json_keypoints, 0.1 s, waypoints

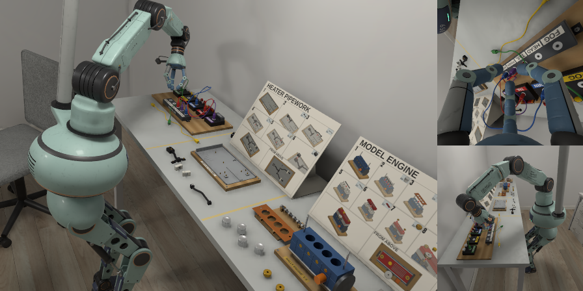R 399 305 125, -30 -45 -84, 90 17 -40, 26, tips 0 -21 147, 18 10 147, -18 10 146. Base. Camera -364 -1293 807, 48 73 -48, 86 -50 9
{"arm": {"points": [434.9, 358.7, 225.9, 378.5, 301.3, 133.9, 420.0, 308.9, 115.3], "thumb": [0.0, -21.2, 146.6], "index": [18.2, 10.3, 146.7], "middle": [-18.3, 10.4, 146.2]}, "base": [0.0, 0.0, 0.000]}

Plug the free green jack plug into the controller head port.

{"arm": {"points": [421.1, 344.9, 217.0, 366.8, 278.5, 130.0, 403.4, 294.6, 107.0], "thumb": [0.0, -21.3, 146.6], "index": [18.4, 10.1, 146.5], "middle": [-18.4, 10.4, 146.2]}, "base": [-0.9, 0.0, -0.001]}
